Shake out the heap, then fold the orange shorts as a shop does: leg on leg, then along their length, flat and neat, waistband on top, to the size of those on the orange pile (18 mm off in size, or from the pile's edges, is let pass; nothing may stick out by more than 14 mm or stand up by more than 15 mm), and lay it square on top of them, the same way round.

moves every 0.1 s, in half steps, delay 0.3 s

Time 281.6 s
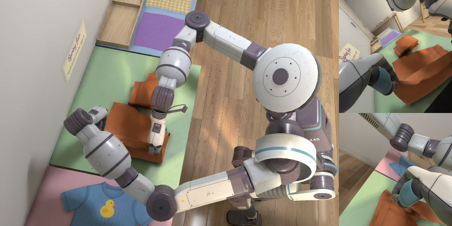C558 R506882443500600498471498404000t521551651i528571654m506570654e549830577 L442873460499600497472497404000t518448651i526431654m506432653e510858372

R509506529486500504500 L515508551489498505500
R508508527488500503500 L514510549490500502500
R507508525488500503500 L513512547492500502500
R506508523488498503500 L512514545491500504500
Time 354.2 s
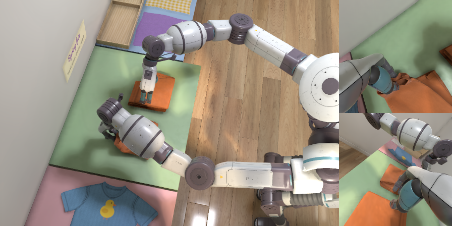C558 R495878507500600500473500404029t521533654i530583654m506583655e600833578 L461896461553584490583446485000t519454654i529434655m506435655e548852401

hold
hold
L496500502
L495500503501500502500
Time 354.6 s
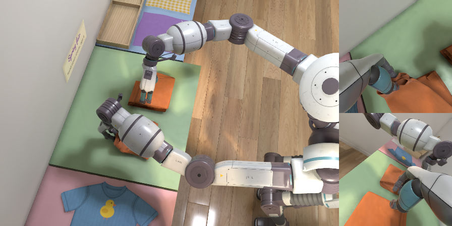C558 R495877507500600500473500404029t521533654i530583654m506583655e600833578 L461897462553584490583446485000t519454654i529434655m506435655e548851402

L492500502502500504500
L491502500502500504500
L490502502502500504500
L493502503
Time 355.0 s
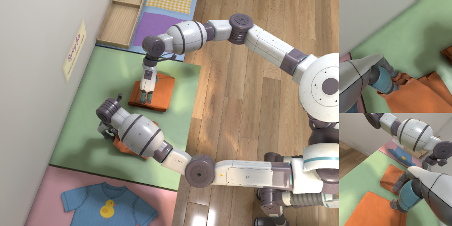C558 R495878507500600500473500404029t521533654i530583654m506583655e600833578 L460897462553584490583446485000t519454654i529434655m506435655e548851402

L495500503499500503500
hold
hold
hold
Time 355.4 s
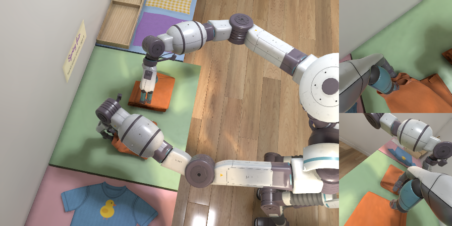C558 R495878507500600500473500404029t521533654i530583654m506583655e600833578 L459897462551585491584448485000t519453654i529434655m506435655e548851403

Lt506467486m501511494
Lt505477491i500514494m501504496
Lt503496497i501498498m500494498
Lt503508499i501488500m500488500
Lt502510500i500485500m500488500
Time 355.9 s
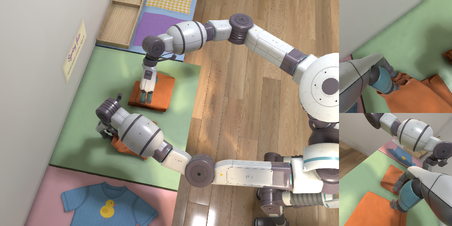C558 R495878507500600500473500404029t521533654i530583654m506583655e600833578 L458897462550586491585449485000t519454654i529434655m506435655e548851403

Lt502511501i500489500m500491501
Lt500505500i500496499m500497500
Lt500501500i500501499
hold
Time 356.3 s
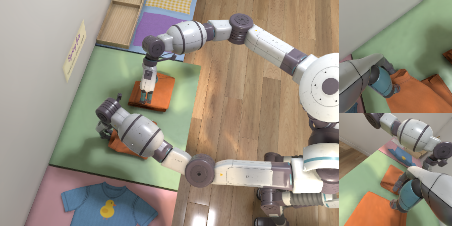C558 R495878507500600500473500404029t521533654i530583654m506583655e600833578 L458897462551586491584449485018t521461653i530421655m506422654e548851403

L497500499502500504500i500501500
L494498501502500510500t500501500i500499500m500499500
L491498500502500514500
L490498502503500516500t500503500i500498500m500498500
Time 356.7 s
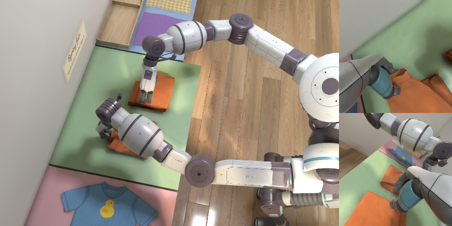C558 R495878507500600500473500404029t521533654i530583654m506583655e600833578 L458897462550586491585449485022t521463653i530421654m506420654e548851403

L490498502503500516500t500502500
L488496503504500518500t500502500i500498500m500498500
L488496503505500520500
L488496503506500522500t500502500i500498500m500498500
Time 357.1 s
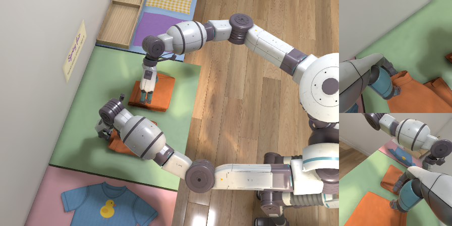C558 R495877507500600500473500404029t521533654i530583654m506583655e600833578 L456897463542591492589458484026t521465653i530419654m506419654e549854398

L487498501504500522500
L488500503504500522500t500502500i500498500m500498500
L488498503504500522500
L489496501506500522500t500502500
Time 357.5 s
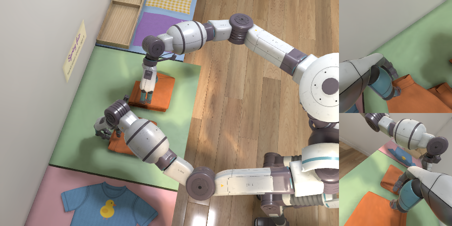C558 R495877507500600500473500404029t521533654i530583654m506583655e600833578 L453896463528596495594471483030t521467653i530417654m506417654e550859392

L492494502505500520500m500499500
L491490500503500516500e505508473
L495484503502500514500
L496480502503500512500
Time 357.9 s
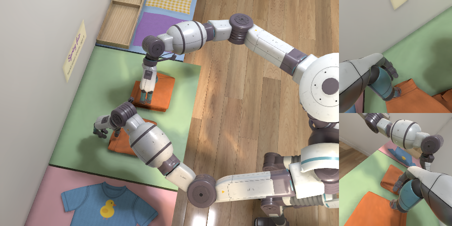C558 R495878507500600500473500404029t521533654i530583654m506583655e600833578 L450896464513599498598487482033t521469653i530415654m506415654e551864386

L498480501502500510500
L497482499502500508500
hold
L498496501501500502500
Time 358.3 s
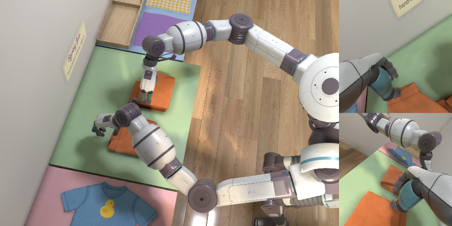C558 R495878507500600500473500404029t521533654i530583654m506583655e600833578 L448892464503600500598497482034t521469653i530415654m506415654e552865382

hold
hold
R501500497m500499500 Li500499500
R506500480t500498500i500502500m500502500 L501492493500504500500i499500500
R511502457500502500500t500499500i500501500m500501500 L501484484500508500500t500499500i500501500m500501500
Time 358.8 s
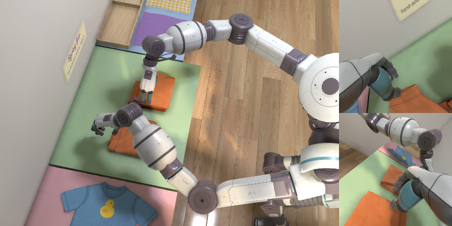C558 R495878507500600500473500404029t521533654i530583654m506583655e600833578 L448890464500600500598500482034t521469653i530415654m506415654e552865381

R514502445498502501500t500497500i500503500m500503500e493496494 L500476476501512502500t501497500i500501500
R514504445498502501500t500499500i500501500m500501500 L499476470501514502500t500499500
R513506448498504501500t500496500i500503500m500503500 L502476466501514502500t500499500m500501500
R511508448t500499500i500501500m500501500 L505476467500516500500t500495499i500503499m500502499
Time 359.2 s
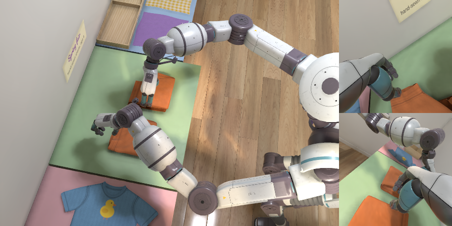C558 R496878501500600500472500404031t521532653i530584654m506584655e600834578 L448888463500600500598500479033t521469653i530416654m506415654e552865379

R509508447t500496500i500503500m500503500 L506480464500518500500t500501500i500499500m501500500
R507508448498502501500t500499500i500501500m500501500e488500488 L505484463501518502500t500497500i500501500m500501500
R504510447498504501500t500496500i500503500m500504500e487500486 L509490458501518502500t501494499i500503500m500502500
R501510449e486500484 L512492459502518499500t501491498i500506499m500503499
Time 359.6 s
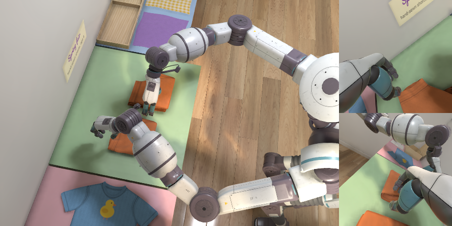C558 R499879490500600499471499404037t521529653i530587655m506587655e599834576 L448883456499600500595501468028t521465653i530417654m506417654e553864373

R500512447498502501500i500502500e481506478 L517492457502518499500t500503500i500498500m500499500
R498512444498502501500e480504476 L522496457502518499500t499507502i500497501
R498514439498504501500 L525496458500518500500t499507502m500498501
R496516438 L527496459500518500500
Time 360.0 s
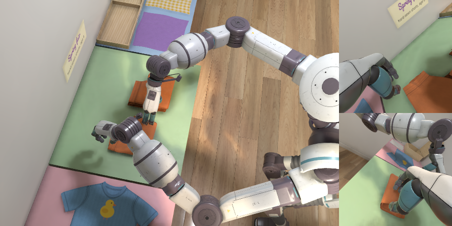C558 R499881481499600499469499405043t521526653i530589655m506590655e596834573 L450881449497600501591503458021t522461652i530420654m506418654e554864364

R496522444500502500500 L530496460502518499500
R497526455498502501500 L530498460502516499500
R499534470498502501500e492512488 L532498463502516499500
R500540487 L531498468500514500500e516500458
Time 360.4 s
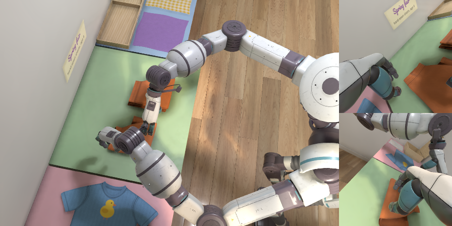C558 R499884468499600498467498406044t521525653i530590655m506591655e592835568 L456880439497600501584503445030t521467653i530417655m506416655e558866355

R500536496500502500500 L527500472499512498500
R502532499 L522500477501510497500
R500526500 L513500485
R498524501
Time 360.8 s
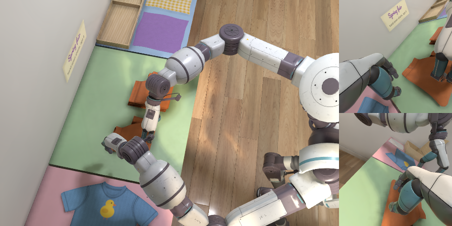C558 R498890462499600498466497406045t521525653i530590655m506591655e589837565 L461880433496600502578504437030t521467653i530417655m506416655e562867345

R500522500
R500522500
R500518500
R500514500t501500500
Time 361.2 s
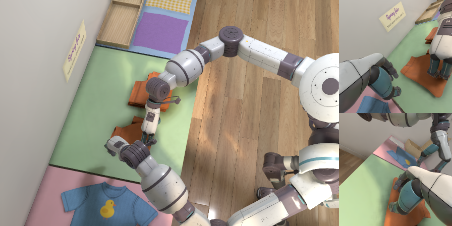C558 R498896462499600498465497406045t521525653i530590655m506591655e589841564 L464879430497600503575504434030t521467653i530417655m506416655e564867341

hold
Ri500501500
hold
R500508500
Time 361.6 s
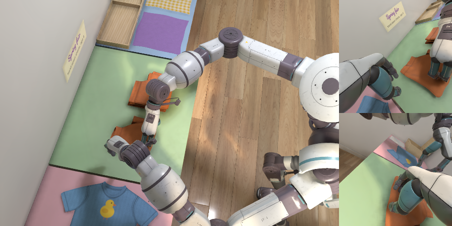C558 R498899462499600497465497406044t521526653i530590654m506591655e589843564 L464879430498600503575504434030t521467653i530417655m506416655e563867341

Rm500500499
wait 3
R503484501e499484503
R503462501i501500501m500500501e500474504
R500452500500506500500e501470506
R501462502500512500500t500501500i500499500
R500474509500518500500m500498500
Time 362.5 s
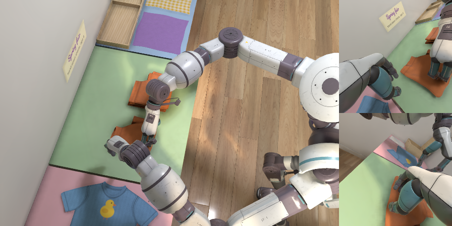C558 R498898462499600497465497406044t521526653i530591654m506591654e590842564 L464880430498600503575504434030t521467653i530417655m506416655e563867341

R498478514500524500500t500502500i500498500 L503502501
R498482521498528501500t500503500i500497500 L511500504
R500484524498530501500t500507499i500494499m500498499 L520500506498502501500
R500488529498532501500t500501500i500498500m500499500e519476527 L529502506
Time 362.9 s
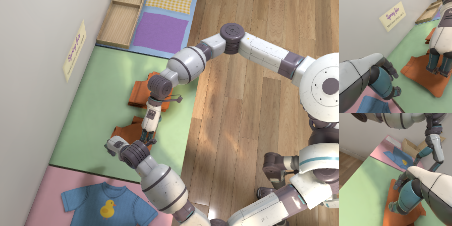C558 R499891462499600498460497408044t522526653i530590655m506591655e590837566 L464879430498600503575504434030t521467653i530417655m506416655e564867341

R500492529500532500500t499500500m500499500e522474528 L535504508500504500500
R500496529500532500500t499500500i500499500e521478526 L536508512
R500500524500532500500t500505499i500496499m500499500 L538510515500504500500
R500502524500532500500t500501500i500499500m500497500 L540512519500504500500
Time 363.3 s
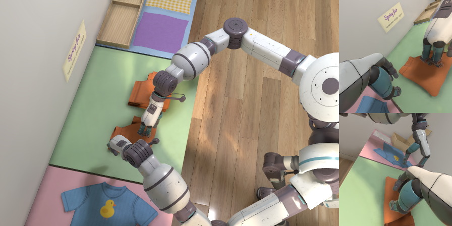C558 R498887467498600497440497420035t522531653i530585654m506588654e594833571 L468880431497600502575504433030t521467653i530417655m506416655e565868340

R498506525501530502500t500502500i500498500m500499500 L537512518
R499508522501528502500t500499500i500501500m500499500 L538514520499504498500
R500510520500528500500i500499500 L536516521
R499512518500526500500t500503500i500498500m500498500e504496505 L533520524
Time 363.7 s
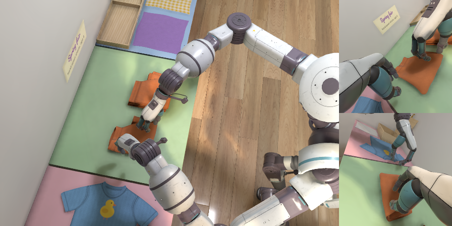C558 R498887472498600497425497434033t521532653i530584654m506587654e597829575 L475881433497600502573504432030t521467653i530417655m506416655e567871337

R499512518500524500500t500500501i500499500m500499500e504496505 L530524526
R500512515500520500500t500501500 L528526527502500499500
R501512511500516500500t500499500m500498500 L525528526
R499508507503510501500 L522528523
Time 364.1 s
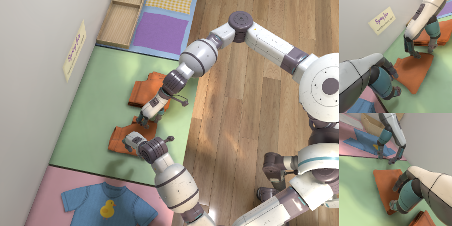C558 R498889477497600498412496452031t521532653i530583654m506586654e599829578 L483885438497600502572503430030t521467653i530417655m506416655e569873337

Rm500499500 L516524519
L510512511
R500500500500500500500 L504504505
hold
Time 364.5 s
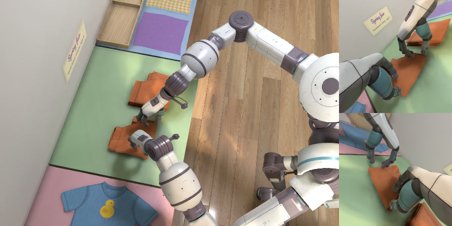C558 R498891480497600498407496462030t521533653i530583654m506584654e600830578 L488889443497600503572504430030t521467653i530417655m506416655e570877338

R500500500
hold
R501502497 L500502500
R503504497 L500506500
R504510494 L502510499
R504512494 L502514499
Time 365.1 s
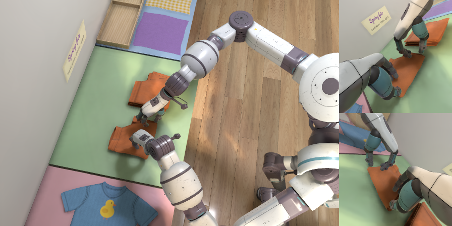C558 R498891480496600499407496463030t521533653i530583654m506583654e600829578 L489892445497600503572504430030t521467653i530417655m506416655e571878338

R502516495 L502516499
R501516497 L499516498
R500518500 L499516498
R500518500 L500518500
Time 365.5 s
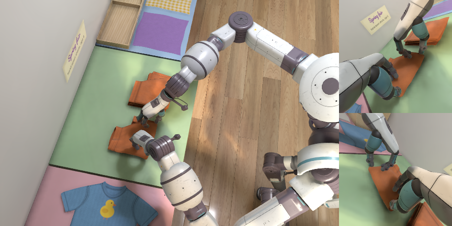C558 R498892479496600499407496463030t521533653i530583654m506583654e600830578 L490893445497600503572504430030t521467653i530417655m506416655e571879338

R500518500 L500518500
R500516500 L500516500
R500514500e500500500 L500514500
R500512500 L500514500
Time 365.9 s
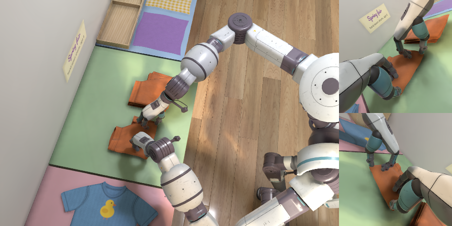C558 R498896479496600499407496463030t521533653i530583654m506583654e600832578 L490897444498600503572504430030t521467653i530417655m506416655e572881338

R500510500
L500506500
hold
hold
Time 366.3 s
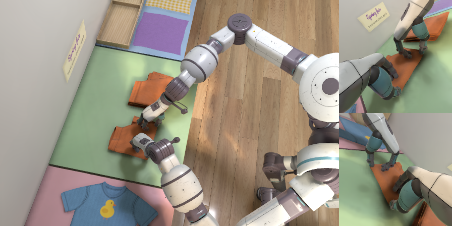C558 R498899479496600499407496463030t521533653i530583654m506583654e600833577 L490900444497600503572504430030t521467653i530417655m506416655e573882337

hold
R498504501501500497500i500501500 L498502501497500499500
R498504501500500496500i500501501 L498504501497500497500m500501500
R498504501500500496500
R500504500503500497500m500500501 L500506500498500496500t500501499
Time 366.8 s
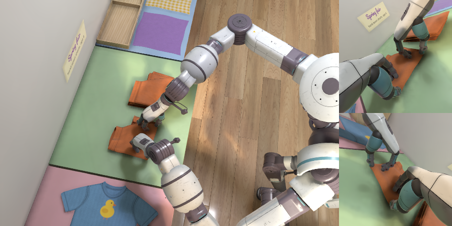C558 R499900479496600499407496463030t521533653i530583654m506583654e600833577 L490900444497600503572504430030t521467653i530417655m506416655e573882337

R506506499 L506504499
R512506497501500497500 L513506499
R518506496t500500501 L520506495e507496486
R522506496 L522504496i500501500
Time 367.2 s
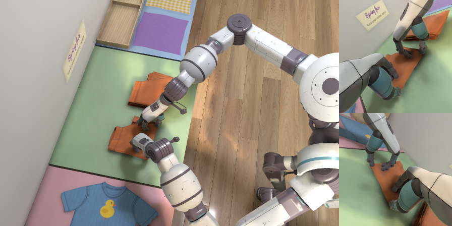C558 R499900479499600500407499463030t521533653i530583655m506584655e599833577 L490900444499600501572501430030t521467653i530417655m506417655e572881338

R526506495 L526504495t501497500i500503499m500502499
R528506494t500500499i500500499 L528506494t501494499i500505499m500503499
R528506494t500500499m500499499 L530504493497500499500t501493499i500506499
R531506495501498497500 L530504493
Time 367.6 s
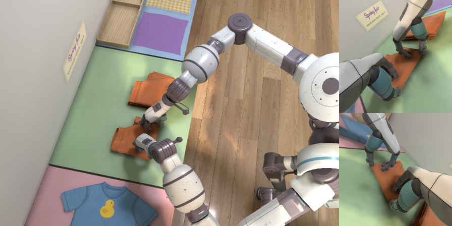C558 R502900478499600500407499463031t521533654i530584655m506584655e600833578 L494900444499600501572501430031t521468652i530417655m506417655e573881336

R532506494e509496509 L532504494499498498500t500498500
R536504492e509494509 L534504493t500500501i500501500m500501500
R536504492t500502500 L536504492t500502501
R536504492499498498500t500506499i500497500m500498500 L538504491
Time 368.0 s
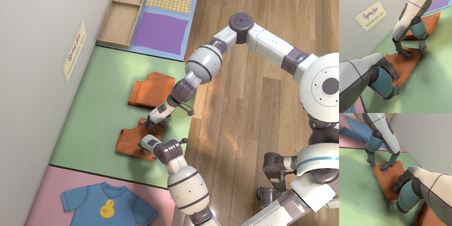C558 R508900477499600500407499463031t521533653i530584654m506583654e602834579 L499900442499600500572501431021t522462652i530421654m506420654e576882333

R538504491t501508498i500495499m500497499 L538504491
R539504493 L539504493t500501500
R541504492t500502500m500498500 L539504493t500502500i500500501
R539504493501498497500t500499501i500499500m500500501e508494507 L540504490499498498500
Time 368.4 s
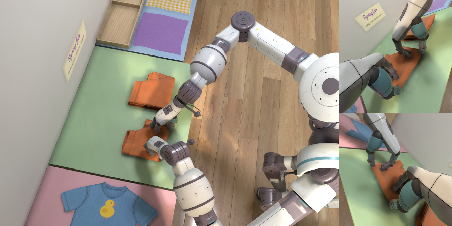C558 R514900476499600500407499462028t521535653i530584654m506583654e604833582 L506900441499600501572501431022t522463653i530421654m506420654e579882329

R538504491t500498501i500501501 L540504490
R538504491 L540504490m500501501
R538504491t500499500m500499500 L539506493
R539504493i500499500 L539506493497500497500
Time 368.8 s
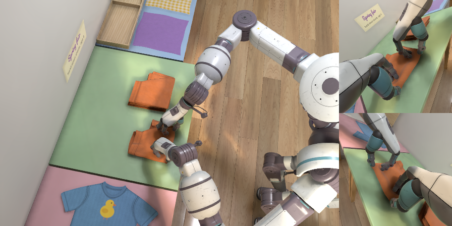C558 R522900474499600500408499462022t522539652i530581654m506581654e606833584 L513900440499600501573501431024t522465653i530420655m506420654e582883325

R538504491t500499501 L538506491
R536504492501498497500t500499501 L536506492
R534504493 L534506493499498498500
R532504494e507496506 L532506494e512494483
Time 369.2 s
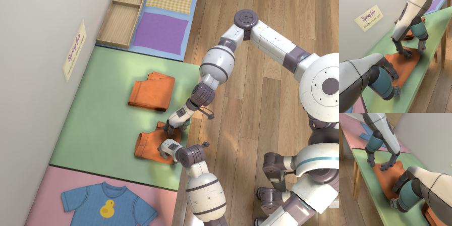C558 R529900473500600500408500461024t522537652i530582655m506581654e608834585 L521900438499600500573501432024t522465653i530420655m506420655e585883322

R530504493m500499500e504496505 L530506493
R528504494e504498505 L530506493
R526506495 L528506494
R522504496m500499500 L524506495
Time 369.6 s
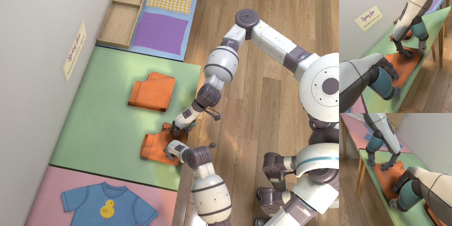C558 R536900471500600500408500461024t522536653i530581654m506581654e610834587 L528900437499600500574500433025t522465653i530420655m506420655e588883319

R522504496 L522506494
R518504496 L518506496
R512504497 L512506497
hold
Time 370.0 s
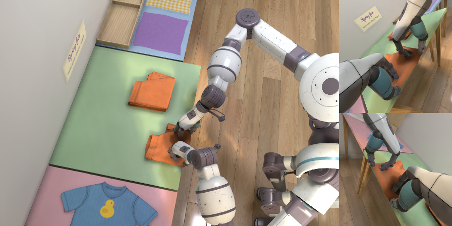C558 R541900470500600500408500461024t522536653i530581654m506581654e611834588 L534900436499600500574500433025t522465653i530420655m506420655e590882316

L502506499
hold
hold
R502504499500498500500 L504506498
R505504497 L506506499
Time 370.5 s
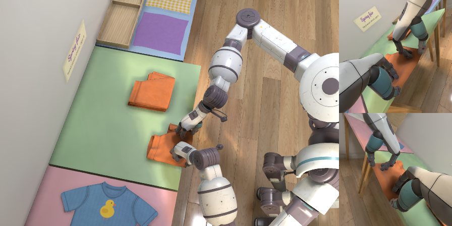C558 R543900470500600500408500460024t522536653i530581654m506581654e611834588 L536900435500600500574500433025t522465653i530420655m506420655e591882315

R508504498 L508506498
R508504498 L510504498
R508504498 L510504498
L508506498
R504504498
